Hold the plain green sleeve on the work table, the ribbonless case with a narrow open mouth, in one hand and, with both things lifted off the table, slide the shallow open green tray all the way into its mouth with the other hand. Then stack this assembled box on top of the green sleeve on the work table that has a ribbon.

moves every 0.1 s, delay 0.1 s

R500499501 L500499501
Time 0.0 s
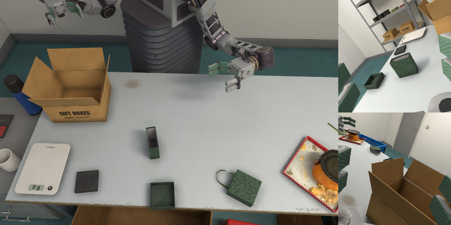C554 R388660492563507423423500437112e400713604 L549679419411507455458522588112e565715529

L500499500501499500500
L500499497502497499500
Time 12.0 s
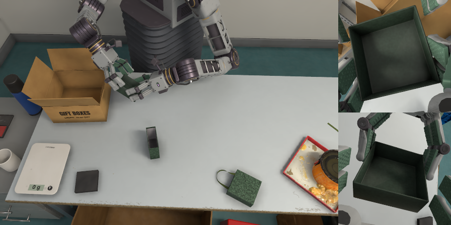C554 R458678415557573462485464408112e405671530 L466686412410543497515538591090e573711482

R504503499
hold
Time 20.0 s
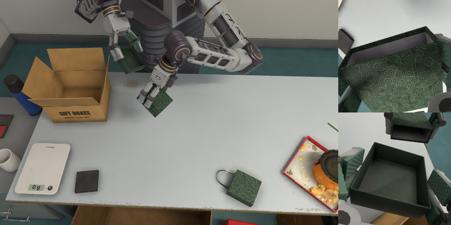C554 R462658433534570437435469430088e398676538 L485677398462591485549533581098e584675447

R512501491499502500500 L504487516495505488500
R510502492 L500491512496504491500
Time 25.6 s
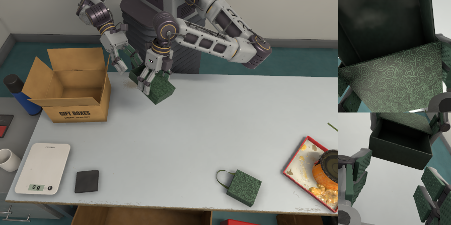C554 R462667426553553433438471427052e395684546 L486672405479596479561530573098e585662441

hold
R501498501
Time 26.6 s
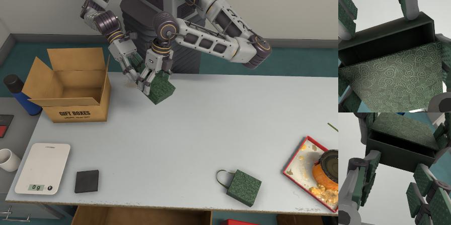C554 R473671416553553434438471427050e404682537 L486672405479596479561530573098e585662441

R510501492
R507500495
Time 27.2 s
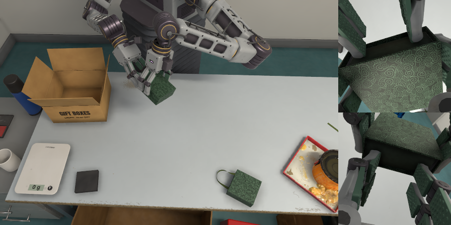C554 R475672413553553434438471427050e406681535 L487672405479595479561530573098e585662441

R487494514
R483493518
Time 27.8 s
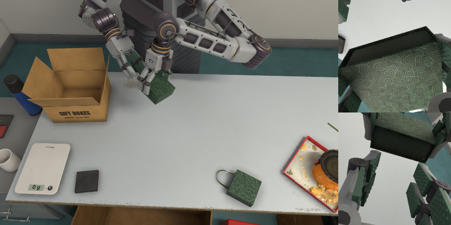C554 R468669421553553434438471427050e399682541 L486672405479595479561530573098e585662441

hold
hold
R495495506500500500507 L505499497
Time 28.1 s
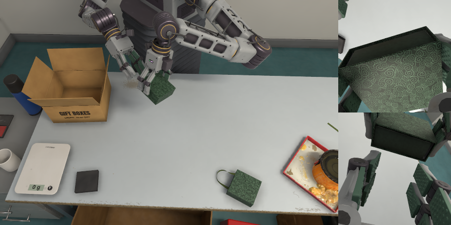C554 R468669421553553434438471427050e399682541 L486672405479596479561530573098e585662441

R489491512500500500530 L511501491499502500500
R481486520e489502511 L516505484499506499500
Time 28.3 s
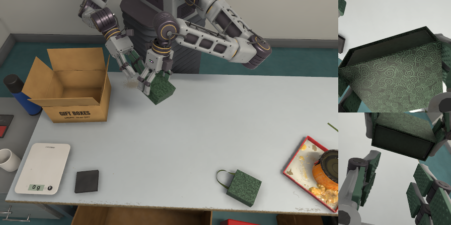C554 R467669421553553434438471427054e398682542 L487672404479595479562530573098e585663442

R475483526500499500531e485503516 L520507478499511499500
R473482529 L525510471498515499500
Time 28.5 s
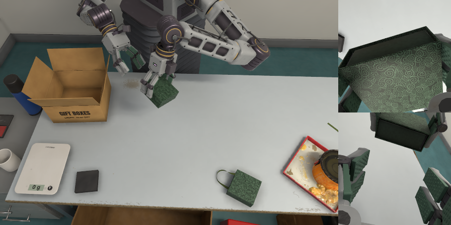C554 R462665427553553434438471427082e394683546 L492674399478595480566530569098e586669445

R473483528500500500525 L530512466497516499500e505513512
R479486522 L532514465497516498500e506508510
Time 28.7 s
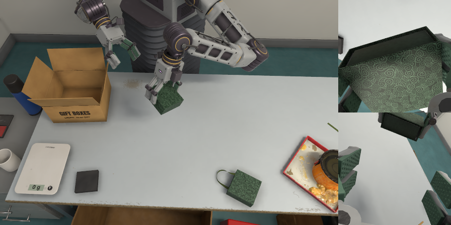C554 R456662433553553434438471427102e389683551 L497677392475595482574531559098e587673448

R487490515 L533514465497515498500e505505508
R494495508 L535515465497515498500e504503506
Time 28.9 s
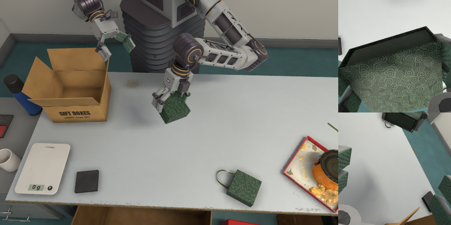C554 R451659437553553433438471427112e387683553 L505680385474595484581531549098e588674450

R498497503 L535515466496515497500e504500504
L535515468496514497500e504499503
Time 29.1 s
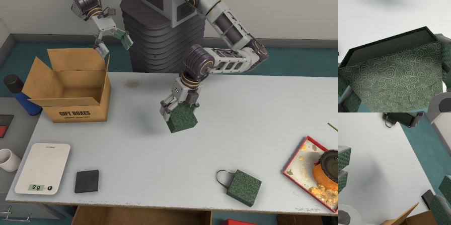C554 R450659438553553434438471427112e387683554 L512684377473595485587531539098e589675451

L536515469496514497500e504496501
L537515469495514497500e504494500
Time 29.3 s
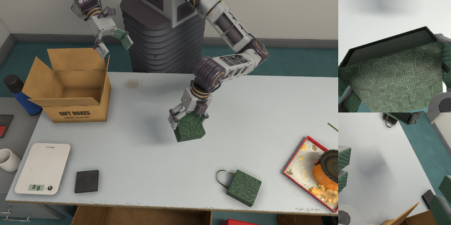C554 R451659438553553434438471427112e387683553 L518687371473595485590530531098e589675452

L538515470495514496500
L538516471495514495500
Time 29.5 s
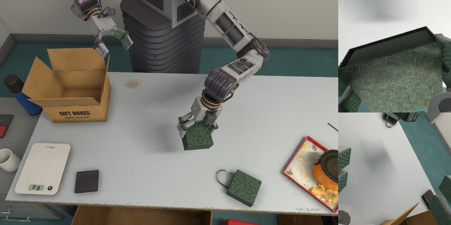C554 R450659438553553434438471427112e387683553 L526691364473595486594529520098e590674452

L538517472495514495500
L538517472495514495500
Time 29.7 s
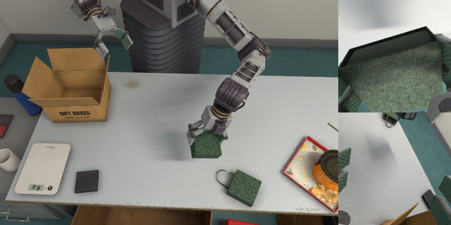C554 R451658438553553434438471427112e387683553 L537696356475596486596526506098e590672451

L539517473495514495500
L540517474495514494500
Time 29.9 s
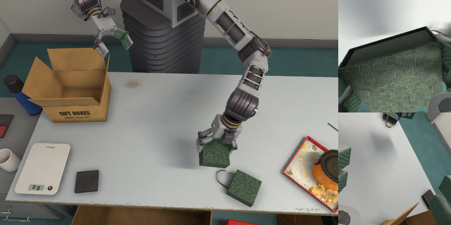C554 R450659438553553434438471427112e387683553 L545701350476596486597523494098e590670450

L540517475495514494500
L540519477495514493500e499482490
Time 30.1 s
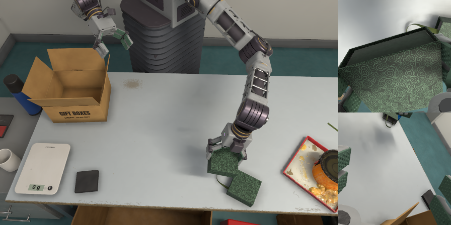C554 R451659438553553434438471427112e387683553 L552704345478596486597520486098e590669449

L540520478495515492500
L537520481494516492500
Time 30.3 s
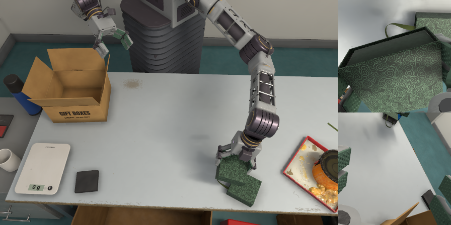C554 R451659438553553434438471427112e387683554 L563710339481597485595514472098e590663446

L532519484494515492500
L522521491496511493500
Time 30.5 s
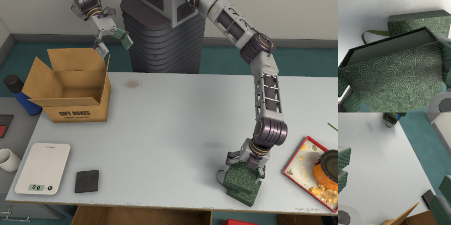C554 R450659438553553434438471427112e387683554 L571716335484597484591508460098e589662444

L512520496497508495500
L505517499
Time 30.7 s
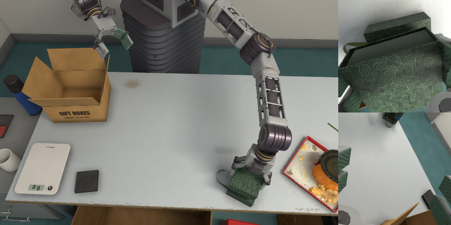C554 R451659438553553434438471427112e387683554 L575721333487598483588503453098e588662444

L501512501498501499500
L500505502
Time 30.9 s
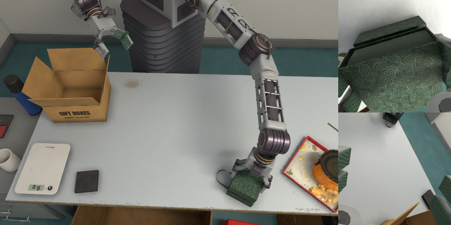C554 R450659438553553434438471427112e387683554 L575724332488598483587502451098e587662444

hold
L500497502500500500500
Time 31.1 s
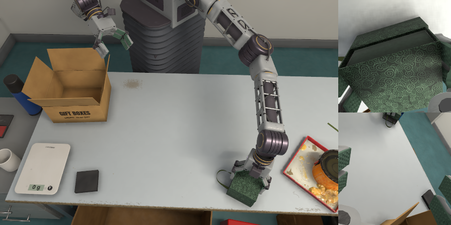C554 R450659438553553434438471427112e387683554 L575726332489598482587501450098e587663444

hold
hold
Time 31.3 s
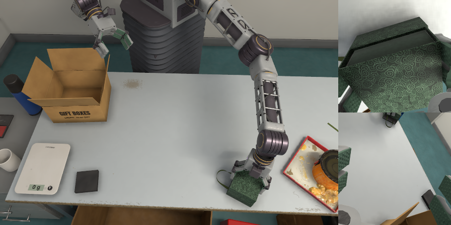C554 R450658438553553434438471427112e387683554 L575726332489598482587501450098e587663444

hold
hold
L500497504
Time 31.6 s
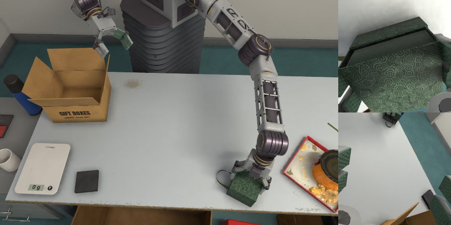C554 R450659438553553434438471427112e387683554 L575726332489598482587501450098e587663444

hold
L500497504
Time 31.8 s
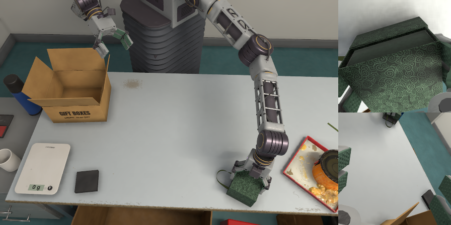C554 R450659438553553434438471427112e387683554 L575726332489598482587501451098e587663444

hold
hold
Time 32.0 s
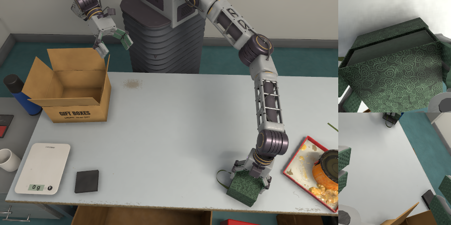C554 R451659438553553434438471427112e387683554 L575726333489598482587501451098e588663444

L500497502
L500497502500500500514
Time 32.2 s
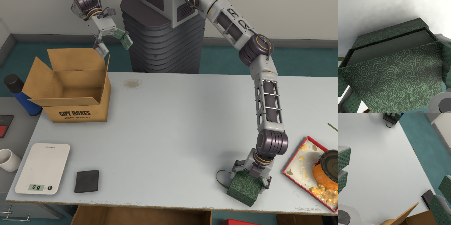C554 R450659438553553434438471427112e387683554 L575726333489598482587501451098e588663444

hold
hold
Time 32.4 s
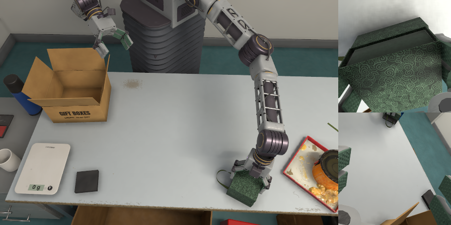C554 R450659438553553434438471427112e387683554 L575726332489598482587501451105e588663444

hold
L501495504
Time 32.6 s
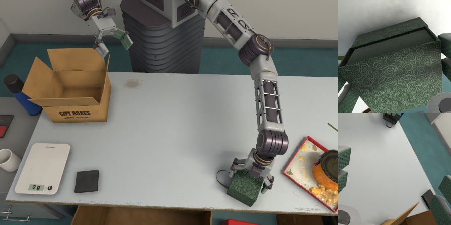C554 R450659438553553434438471427112e387683554 L575726332489598482587501451112e587663444

L501489505
L501481508
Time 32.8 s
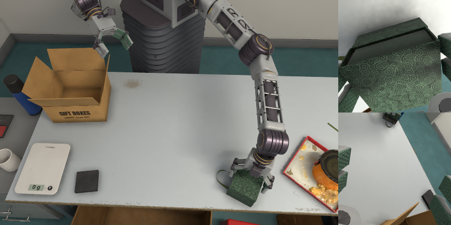C554 R450659438553553434438471427112e387683554 L576725333489598482587501451112e588663444

L501474512
L499470517
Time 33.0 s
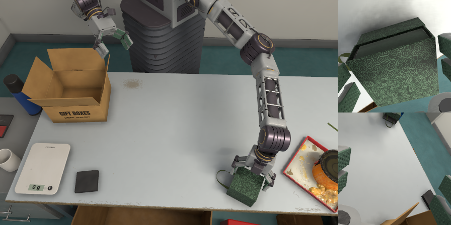C554 R451659438553553434438471427112e387683554 L576720334489598482587501451112e589662445

L498467522
L498468525
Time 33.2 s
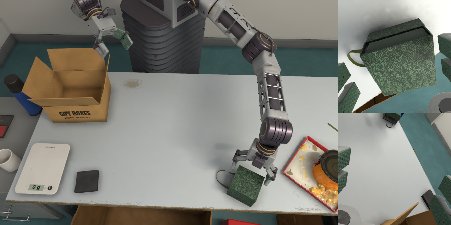C554 R450658438553553434438471427112e387683554 L576712339489598481587501451112e593665450

L497471526e509506513
L497476522
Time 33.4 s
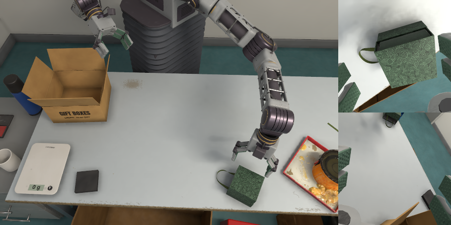C554 R450658438553553434438471427112e387683554 L576707343489598481587501451112e594666452

L498483516
L498490510
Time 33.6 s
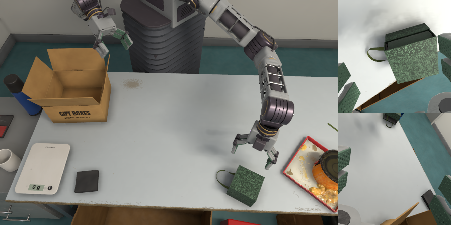C554 R451658438553553434438471427112e387683554 L575702347489598481587500451112e596668455

hold
hold
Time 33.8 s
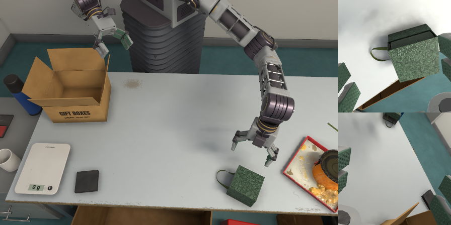C554 R451659438553553434438471427112e387683553 L575701348489598482587501451112e596668456

L500498502
hold
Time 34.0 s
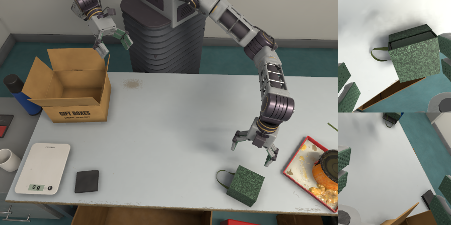C554 R451659438553553434438471427112e387683553 L575701348489598482587501451112e596668456

hold
hold
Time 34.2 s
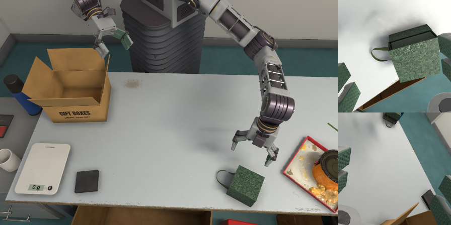C554 R451659438553553434438471427112e387683553 L575701349489598482587501451112e596668456

hold
hold
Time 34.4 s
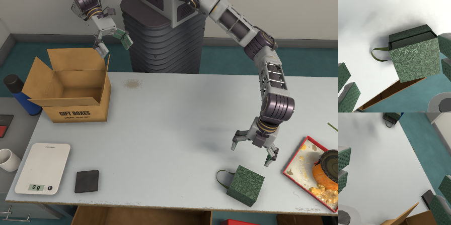C554 R451659438553553434438471427112e387683553 L575701349489598482587501451112e596668456

hold
hold
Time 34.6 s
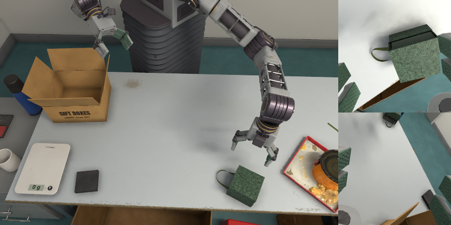C554 R450659438553553434438471427112e387683553 L575701349489598482587501451112e596668456

hold
hold
